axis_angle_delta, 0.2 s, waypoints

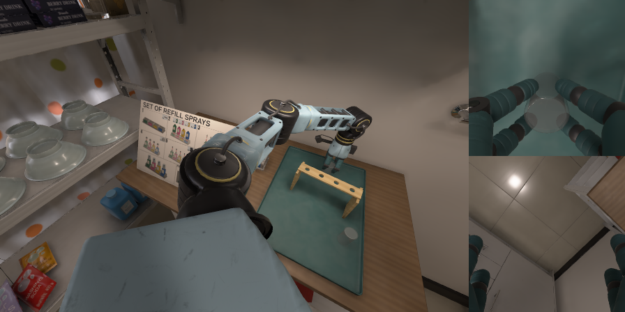R 537 -189 354, 0 0 -100, 0 100 0, 112, tips 19 -66 131, 19 66 131, -19 66 131, -19 -66 131. L 557 474 61, 1 0 -100, 66 75 0, 14, tips 19 15 130, 19 -15 131, -19 -17 131, -19 17 130. Base. Head 77 45. Camera 73 81 604, 15 69 -70, 98 -22 0

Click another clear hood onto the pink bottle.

right position: 0.0 0.0 0.0; rotation: -0.59 -0.81 -0.03 0.1; thumb: 0.0 0.0 0.0; index: 0.0 0.0 0.0; middle: 0.0 0.0 0.0; ring: 0.0 0.0 0.0
left position: -2.4 1.9 3.6; rotation: -0.84 0.43 0.33 0.1; gripper: 0.0; thumb: -0.1 -0.9 -0.3; index: 0.0 1.5 -0.6; middle: 0.0 1.6 -0.6; ring: 0.0 -1.4 -0.5
base: 0.0 0.0 0.0
